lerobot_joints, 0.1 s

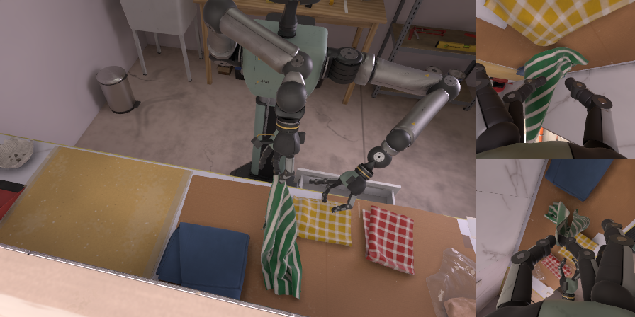R joints 141 -4 -121 78 -60 34 -39, 613 67 1275, 41 4 -91, -75 -55 -36, 0, tips 0 -8 145, 23 78 145, 0 7 149, -23 85 143. L joints 87 87 -101 126 -31 -1 -11, 515 268 1021, 52 -52 -68, 70 71 0, 30, tips 0 25 145, 23 -103 129, 0 -23 147, -23 -102 129. Torso joints 786. Base. Camera 1103 48 1979, -59 -13 -79, -22 98 1
{"right_j1.pos": 141.4, "right_j2.pos": -4.5, "right_j3.pos": -120.6, "right_j4.pos": 77.8, "right_j5.pos": -60.1, "right_j6.pos": 33.6, "right_j7.pos": -39.0, "right_grip.pos": 0, "right_thumb_x.pos": 0.0, "right_thumb_y.pos": -7.6, "right_thumb_z.pos": 145.4, "right_index_x.pos": 23.0, "right_index_y.pos": 78.1, "right_index_z.pos": 145.1, "right_middle_x.pos": 0.0, "right_middle_y.pos": 7.5, "right_middle_z.pos": 148.6, "right_ring_x.pos": -23.0, "right_ring_y.pos": 84.8, "right_ring_z.pos": 142.6, "left_j1.pos": 87.3, "left_j2.pos": 86.9, "left_j3.pos": -101.5, "left_j4.pos": 125.9, "left_j5.pos": -31.4, "left_j6.pos": -0.9, "left_j7.pos": -10.7, "left_grip.pos": 24, "left_thumb_x.pos": 0.0, "left_thumb_y.pos": 24.6, "left_thumb_z.pos": 145.0, "left_index_x.pos": 23.0, "left_index_y.pos": -102.7, "left_index_z.pos": 129.0, "left_middle_x.pos": 0.0, "left_middle_y.pos": -22.8, "left_middle_z.pos": 146.8, "left_ring_x.pos": -23.0, "left_ring_y.pos": -102.4, "left_ring_z.pos": 129.4, "t1.pos": 786.3, "forward.pos": 0.0, "left.pos": 0.0, "turn_left.pos": 0.0}

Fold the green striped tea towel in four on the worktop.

{"right_j1.pos": 141.4, "right_j2.pos": -4.5, "right_j3.pos": -120.6, "right_j4.pos": 77.8, "right_j5.pos": -60.1, "right_j6.pos": 33.6, "right_j7.pos": -39.0, "right_grip.pos": 0, "right_thumb_x.pos": 0.0, "right_thumb_y.pos": 18.0, "right_thumb_z.pos": 130.0, "right_index_x.pos": 23.0, "right_index_y.pos": 78.4, "right_index_z.pos": 145.1, "right_middle_x.pos": 0.0, "right_middle_y.pos": -32.6, "right_middle_z.pos": 121.4, "right_ring_x.pos": -23.0, "right_ring_y.pos": 88.0, "right_ring_z.pos": 140.2, "left_j1.pos": 87.3, "left_j2.pos": 86.9, "left_j3.pos": -101.5, "left_j4.pos": 125.9, "left_j5.pos": -31.4, "left_j6.pos": -0.9, "left_j7.pos": -10.7, "left_grip.pos": 24, "left_thumb_x.pos": 0.0, "left_thumb_y.pos": 25.2, "left_thumb_z.pos": 144.9, "left_index_x.pos": 23.0, "left_index_y.pos": -103.2, "left_index_z.pos": 129.3, "left_middle_x.pos": 0.0, "left_middle_y.pos": -23.4, "left_middle_z.pos": 147.0, "left_ring_x.pos": -23.0, "left_ring_y.pos": -102.1, "left_ring_z.pos": 128.8, "t1.pos": 786.3, "forward.pos": 0.0, "left.pos": -0.1, "turn_left.pos": 0.0}
